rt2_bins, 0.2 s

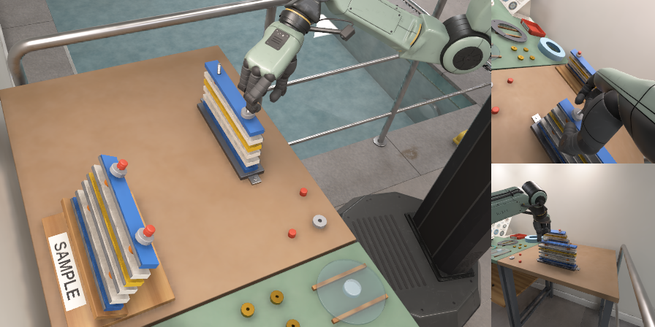R 610 0 165, 14 10 -98, 75 63 17, 25, tips 22 26 129, 22 88 130, 7 52 90, -14 48 80. Base. Camera 852 691 812, -20 -63 -75, -97 20 9

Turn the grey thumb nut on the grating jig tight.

0 135 129 127 121 135 187 211 128 131 128 129 125 127 129 128 125 128 129 126 128 128 128
